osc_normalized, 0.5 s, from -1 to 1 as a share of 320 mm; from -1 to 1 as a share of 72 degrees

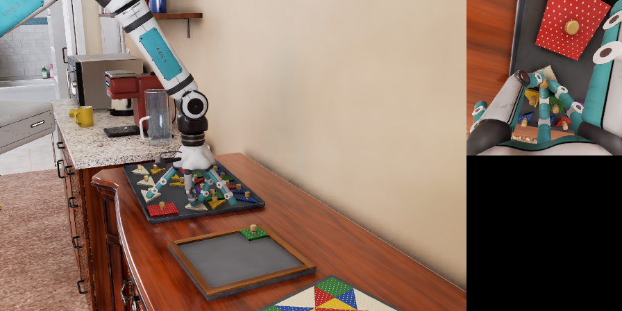R 514 265 27, 0 0 -100, 6 100 0, 11, tips 0 -13 148, 113 -36 129, 8 11 148, -8 12 148, -113 -36 129. Camera 875 -911 499, -21 94 -28, 98 21 -1

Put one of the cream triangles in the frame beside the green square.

[0.007, -0.006, 0.079, 0.000, 0.000, 0.000, 1.00, 0.000, 0.008, -0.005, -0.025, 0.006, 0.020, 0.000, -0.001, -0.004, -0.003, 0.002, -0.005, 0.014, 0.003, 0.013]
